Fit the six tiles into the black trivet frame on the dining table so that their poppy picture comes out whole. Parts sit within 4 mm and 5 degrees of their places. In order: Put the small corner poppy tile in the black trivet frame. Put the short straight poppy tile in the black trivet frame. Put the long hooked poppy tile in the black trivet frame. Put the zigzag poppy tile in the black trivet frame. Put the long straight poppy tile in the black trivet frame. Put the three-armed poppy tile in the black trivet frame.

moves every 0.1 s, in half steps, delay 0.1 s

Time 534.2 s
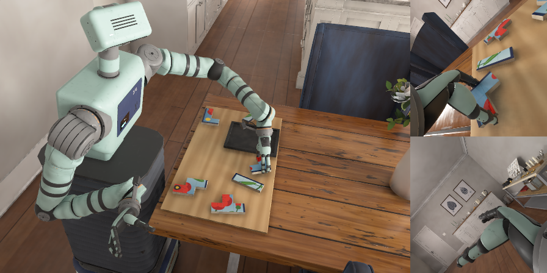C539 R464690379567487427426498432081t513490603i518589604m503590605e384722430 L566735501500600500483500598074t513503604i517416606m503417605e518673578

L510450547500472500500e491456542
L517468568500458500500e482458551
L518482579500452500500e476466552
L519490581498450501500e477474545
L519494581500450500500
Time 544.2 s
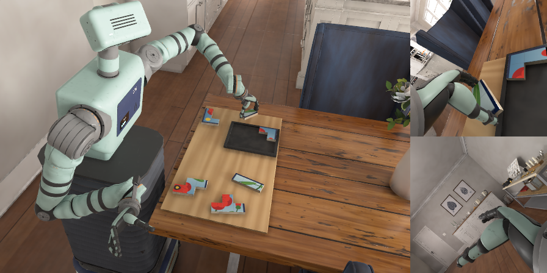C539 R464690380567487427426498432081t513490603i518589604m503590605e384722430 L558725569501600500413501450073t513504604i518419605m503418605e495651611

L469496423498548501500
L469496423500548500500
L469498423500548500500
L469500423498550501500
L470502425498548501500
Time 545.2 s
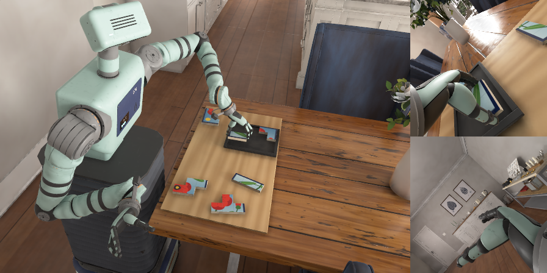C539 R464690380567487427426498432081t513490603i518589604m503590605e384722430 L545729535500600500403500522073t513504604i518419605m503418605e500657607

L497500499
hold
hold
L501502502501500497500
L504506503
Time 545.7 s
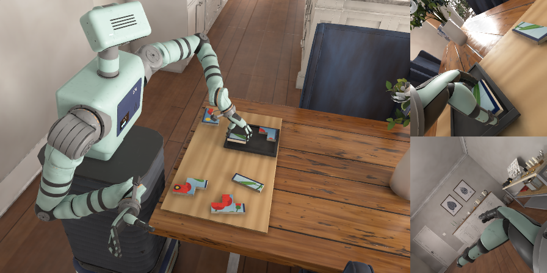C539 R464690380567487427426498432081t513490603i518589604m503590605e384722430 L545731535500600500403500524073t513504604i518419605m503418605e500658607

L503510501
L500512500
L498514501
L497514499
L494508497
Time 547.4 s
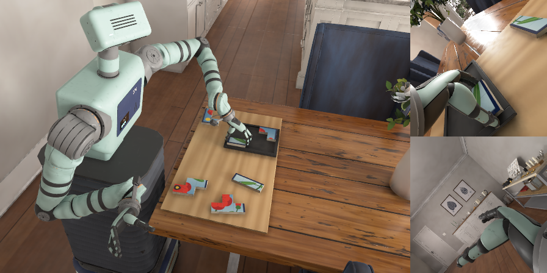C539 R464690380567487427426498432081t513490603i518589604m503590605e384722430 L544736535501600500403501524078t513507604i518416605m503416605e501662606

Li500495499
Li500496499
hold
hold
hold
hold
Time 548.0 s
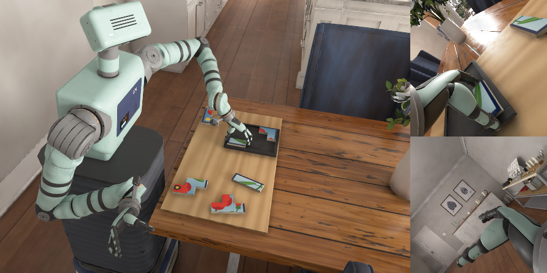C539 R464690380567487427426498432081t513490603i518589604m503590605e384722430 L544735535501600500403501524080t513510603i518411604m503411605e501662606

hold
L498494501
L498486501
L497478499
L497482499
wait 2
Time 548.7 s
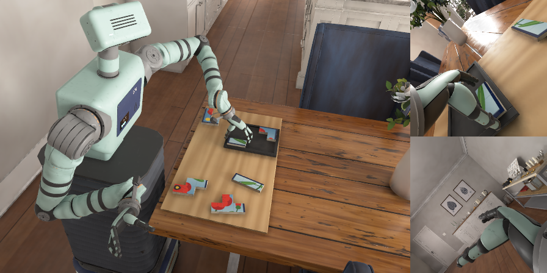C539 R464690380567487427426498432081t513490603i518589604m503590605e384722430 L544732535501600500403501524080t513510603i518411604m503411605e500660606

hold
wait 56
L499480503t500489501i500510501m500506500
L500466509t500484501i500515501m500512500
L505466534t500485501i500515501m500512500
L504474562500498500500t500493500i500506500m500512500
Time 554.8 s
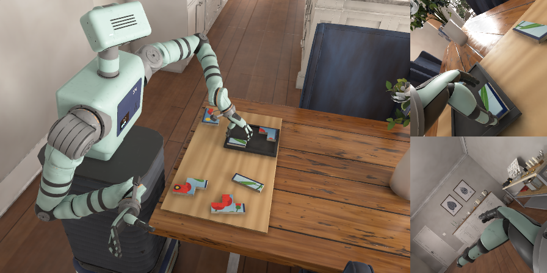C539 R464690380567487427426498432081t513490603i518589604m503590605e384722430 L544729536501600500403501524071t513502604i518420605m503416605e500658607

L495484583500496500500t500496500i500504500m500505500
L484492596500496500500m500505500
L464496597500496500500t500494500i500503500m501500500
L447496591501496502500t500499500i500501500m500502500
L432496581501496502500t500501500
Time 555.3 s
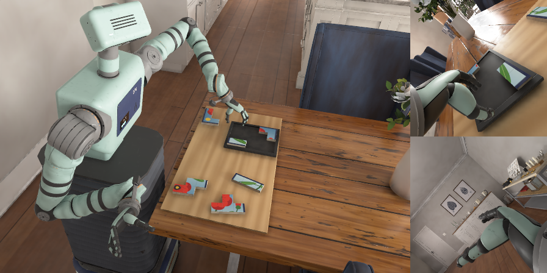C539 R464690380567487427426498432081t513490603i518589604m503590605e384722430 L540726561501600500402501521051t513491604i518429605m504427605e481639618

L426498573
L418504568500496500500
L417508564501496502500
L428512551
L443516538500498500500
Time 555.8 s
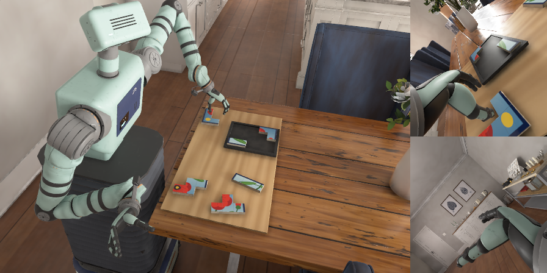C539 R464690380567487427426498432081t513490603i518589604m503590605e385722430 L520727580500600500402500518052t513493604i518429605m503428605e468624618

L465520524
L481518511
hold
L497500499
hold
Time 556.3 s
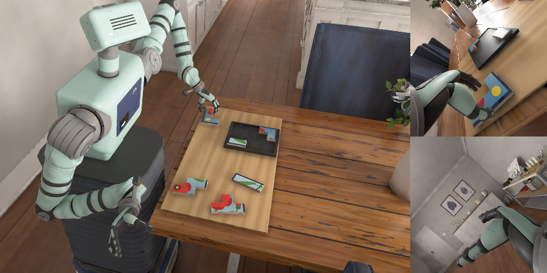C539 R464690380567487427426498432081t513490603i518589604m503590605e385722430 L513732585500600500401500517052t513493604i518429605m503428605e468625618

hold
L498514501
L496530502
L497530499
L499522498
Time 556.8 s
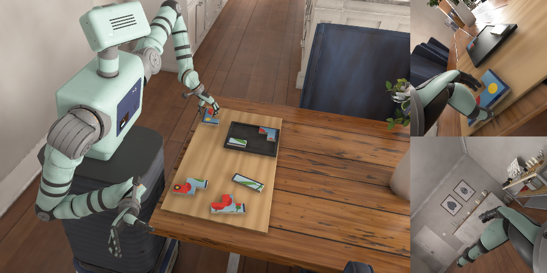C539 R464690380567487427426498432081t513490603i518589604m503590605e385722430 L513737585500600500401500517052t513493604i518429605m503428605e470629619

L497512499
hold
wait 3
Lt500497500i500503500m500503500
Lt500494500i500505500m500505500
Li500505500m500505500
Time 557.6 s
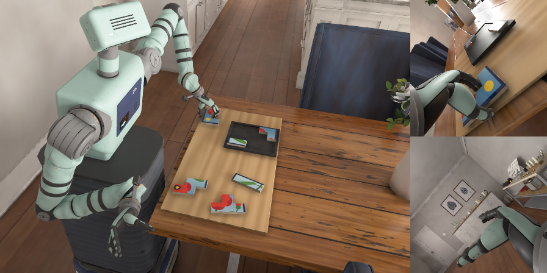C539 R464690380567487427426498432081t513490603i518589604m503590605e385722430 L513739585500600500401500517049t513492604i518430605m503430605e471631620

Lt500495500i500505500m500505500
Lt500496500i500505500m500505500
Lt500496500i500505500m500505500
Lt500496500i500502500m500505500
Lt499500500m500501500
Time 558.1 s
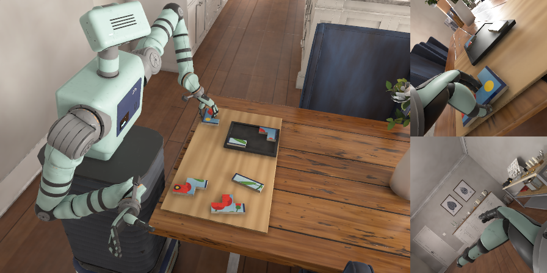C539 R464690380567487427426498432081t513490603i518589604m503590605e385722430 L513739585500600500401500517037t513486604i518436605m503436605e471631620

Lt500489498i500507499m500503499
Lt501478495i499514497m500507498
Lt503471491i499519495m500510497
hold
Lt503471491i500520495m501512497
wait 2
L499480498501498502500
L501462497501500502500
L508446493500508500500
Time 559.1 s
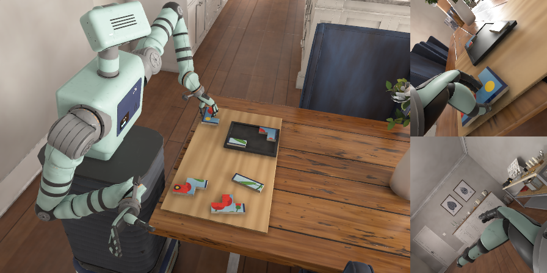C539 R464690380567487427426498432081t513490603i518589604m503590605e385722430 L513736585499600501401499517033t513484604i518438605m504438605e470628619

L517438489500520500500
L531452481500538500500
L544470476500550500500
L543484479500548500500
L537490480500542500500
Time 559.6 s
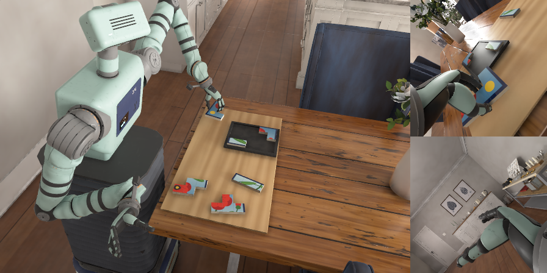C539 R464690380567487427426498432081t513490603i518589604m503590605e385722430 L522726580499600501413499549033t513484604i518438605m504438605e469622617

L533492482499538498500
L531492481499536498500
L529492482499534498500
L528494480497532499500
L527494478497532499500
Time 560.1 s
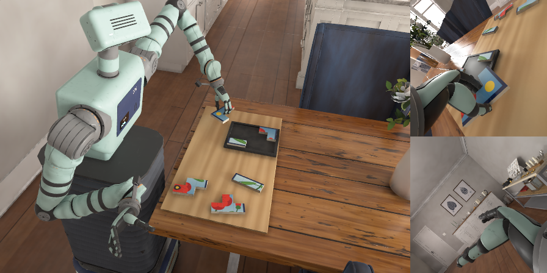C539 R464690380567487427426498432081t513490603i518589604m503590605e384722430 L530726576500600500435500576033t513484604i518438605m504438605e475626616

L524492485499528498500e476582536
L523494492502524499500e466598542
L524498494504522498500e486584524
L523498487502524499500
L525494484500528500500
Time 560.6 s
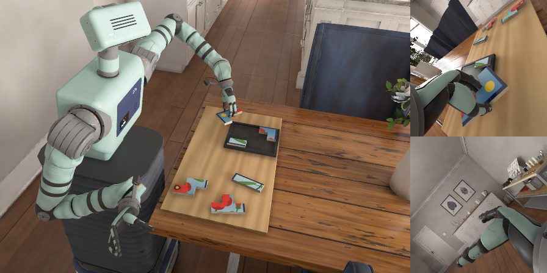C539 R464689380567487427426498432081t513490603i518589604m503590605e385723430 L537726573500600501455499589033t513484604i518438605m504438605e472647623

L534494479499542498500
L546498475499554498500
L551500472500560500500
L550500470500558500500t504470490
L542502472500550500500
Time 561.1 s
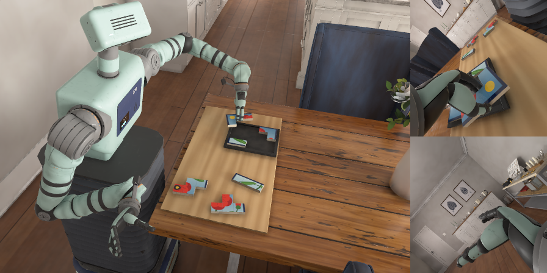C539 R464690380567487427426498432081t513490603i518589604m503590605e385723430 L550727566500600500502500600033t513484604i518438605m504438605e488665615

L531506478502538499500
L517508486501524497500
L508510493501514497500
hold
L499498498
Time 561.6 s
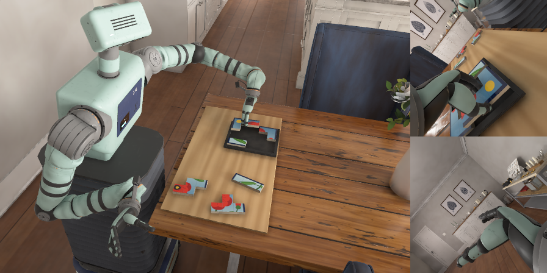C539 R464690380567487427426498432081t513490603i518589604m503590605e384722430 L555730563501600500524500597033t514484604i518438605m504438605e496669608

hold
hold
L499498498500502504500
L500502496499506507500
L500504496498504505500
L497504499
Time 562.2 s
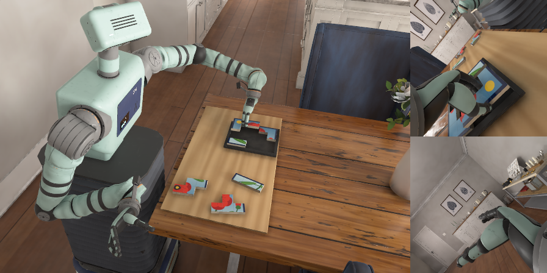C539 R464690380567487427426498432081t513490603i518589604m503590605e384722430 L555731562498600500527501596033t514484604i518438605m504438605e499671606

L497506499
L496506497
L498504496
L501504497
L500504500
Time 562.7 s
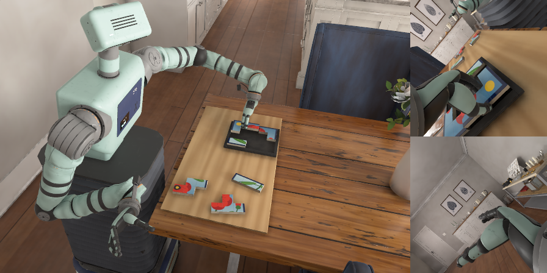C539 R464690380567487427426498432081t513490603i518589604m503590605e384722430 L555734562497600500526501596033t514484604i518438605m504438605e499672605

L498502501
L496500502
L495498503
L495496503
hold
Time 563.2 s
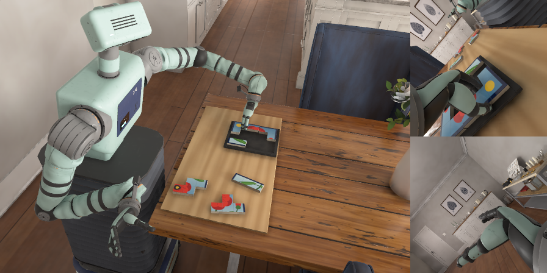C539 R464690380567487427426498432081t513490603i518589604m503590605e384722430 L555736563497600500526501596033t514484604i518438605m504438605e499673605

L497494499
hold
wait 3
L497494499
hold
hold
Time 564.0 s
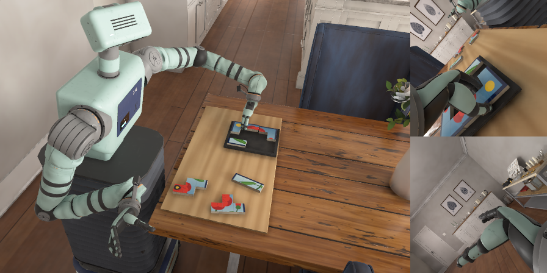C539 R464690380567487427426498432081t513490603i518589604m503590605e384722430 L555735563497600500526501596033t514484604i518438606m504438605e499673605

L497496499t501477494i499515496m500508498
Lt500492499i500505499m500503499
Lt500501500i500499500m500499500
Lt500501500i500499500m500499500
Lt500501500i500498500m500498500
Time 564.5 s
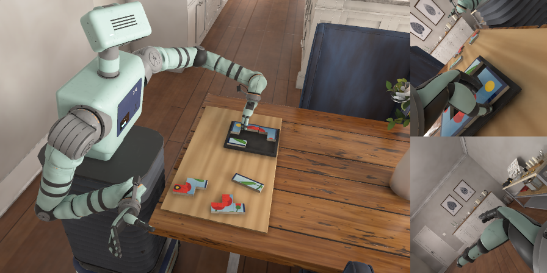C539 R464690380567487427426498432081t513490603i518589604m503590605e384722430 L555735563497600500526501596036t514486605i518437606m504437606e499673605

Lt500502500i500498500m500498500
Lt500506500i500495500m500495500
Lt500507500i500493500m500493500
Lt499505500i499495500m500495500
Lt499502500
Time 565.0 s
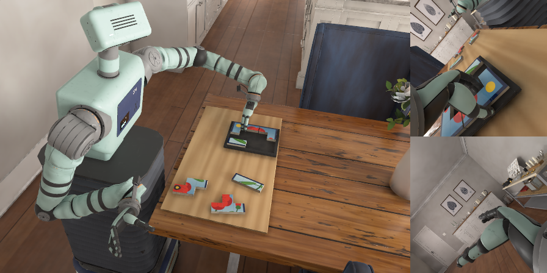C539 R464690380567487427426498432081t513490603i518589604m503590605e384722430 L555735563497600500526501596048t514491605i518430606m504430606e499673605

hold
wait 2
Le511480499
Le515460499
Le519454497
Le519454494
